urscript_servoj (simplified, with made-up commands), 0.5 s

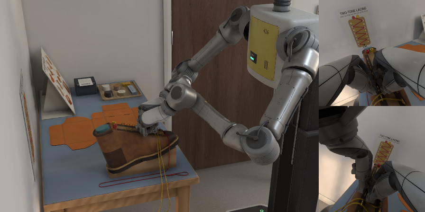R joints 35 29 -64 112 -10 -68 87, 613 11 177, 33 32 -89, 94 2 35, 0, tips 18 41 122, 20 58 124, 7 47 71, -11 45 62. L joints 38 34 -56 116 18 -73 83, 612 30 176, 4 -36 -93, -100 -1 -4, 0, tips 18 -44 123, 19 -58 124, 7 -47 69, -11 -45 62. Torso joints 831. Base. Camera 941 1406 935, -24 -88 -41, -96 27 -2
right: servoj([0.6116, 0.5035, -1.1110, 1.9598, -0.1694, -1.1800, 1.5204])
right: rq_move(255)
right: set_thumb([0.018, 0.041, 0.122])
right: set_index([0.020, 0.058, 0.124])
right: set_middle([0.007, 0.047, 0.071])
right: set_ring([-0.011, 0.045, 0.062])
left: servoj([0.6593, 0.5915, -0.9764, 2.0198, 0.3102, -1.2673, 1.4443])
left: rq_move(255)
left: set_thumb([0.018, -0.044, 0.123])
left: set_index([0.019, -0.058, 0.124])
left: set_middle([0.007, -0.047, 0.069])
left: set_ring([-0.011, -0.045, 0.062])
set_torso([0.831])
set_base([0.000, 0.000, 0.0000])

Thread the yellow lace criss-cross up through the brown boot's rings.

right: rq_move(244)
right: set_thumb([0.017, 0.035, 0.122])
right: set_index([0.019, 0.066, 0.124])
right: set_middle([0.007, 0.047, 0.079])
right: set_ring([-0.011, 0.043, 0.070])
left: set_thumb([0.019, -0.055, 0.118])
left: set_index([0.021, -0.048, 0.119])
left: set_middle([0.007, -0.048, 0.068])
left: set_ring([-0.011, -0.046, 0.060])
set_base([0.000, 0.000, 0.0001])
